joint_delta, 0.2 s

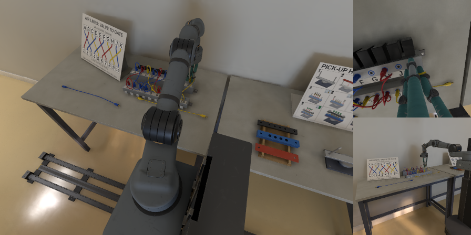R joints 77 8 69 37 -26 88 -51, 137 -662 91, 0 1 -100, -87 -50 -1, 22. Torso joints 833. Base. Camera -38 100 796, 19 -54 -82, -95 -32 0

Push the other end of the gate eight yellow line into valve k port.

R502499501498501502498500
